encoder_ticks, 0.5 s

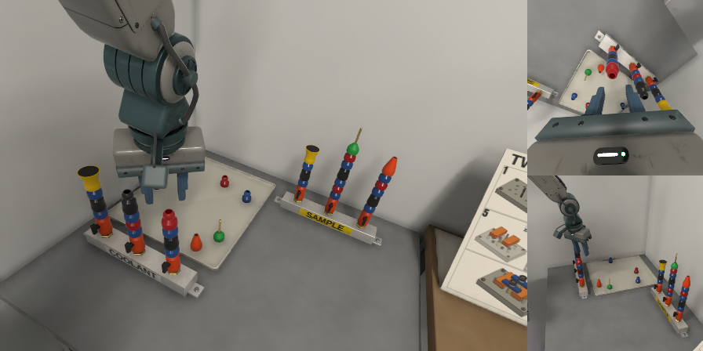R joints 4 9 9 135 10 26 -38, 430 53 1022, 17 12 -98, -56 83 0, 38. Torso joints 580. Base. Camera 133 -151 1335, 79 14 -60, 27 -95 14
2091,2150,2150,3581,2163,2346,1618,38,580,0,0,2048

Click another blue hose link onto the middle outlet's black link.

2010,2350,2159,3404,2139,2321,1564,38,580,0,0,2048
